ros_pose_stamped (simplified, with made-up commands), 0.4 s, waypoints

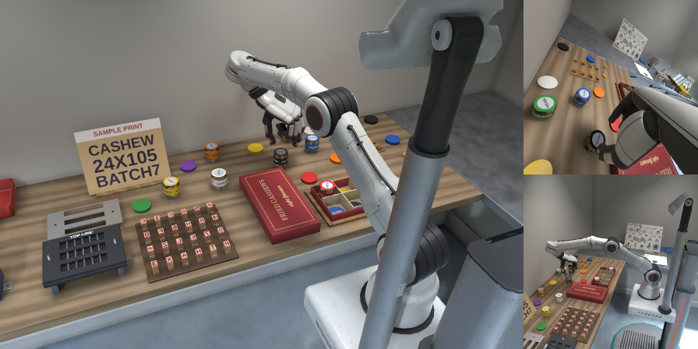R 701 22 103, -2 0 -100, -50 -86 1, 33, tips 22 29 176, 22 105 178, 9 62 105, -14 57 94, -30 56 85. Camera -435 537 914, 74 -29 -61, -35 -93 1
pose: {position: {x: 0.7008, y: 0.0217, z: 0.1033}, orientation: {x: 0.965, y: -0.260, z: -0.008, w: 0.004}}
gripper: {position: 0.0332}
thumb: {thumb_x: 0.0218, thumb_y: 0.0286, thumb_z: 0.1762}
index: {index_x: 0.0216, index_y: 0.1046, index_z: 0.1781}
middle: {middle_x: 0.0086, middle_y: 0.0617, middle_z: 0.1054}
ring: {ring_x: -0.0142, ring_y: 0.0569, ring_z: 0.0939}
little: {little_x: -0.0304, little_y: 0.0557, little_z: 0.0846}

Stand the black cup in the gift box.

pose: {position: {x: 0.7093, y: 0.0280, z: 0.1012}, orientation: {x: 0.967, y: -0.255, z: -0.002, w: 0.001}}
gripper: {position: 0.0334}
thumb: {thumb_x: 0.0218, thumb_y: 0.0290, thumb_z: 0.1762}
index: {index_x: 0.0215, index_y: 0.1033, index_z: 0.1780}
middle: {middle_x: 0.0084, middle_y: 0.0617, middle_z: 0.1051}
ring: {ring_x: -0.0142, ring_y: 0.0568, ring_z: 0.0937}
little: {little_x: -0.0300, little_y: 0.0553, little_z: 0.0844}
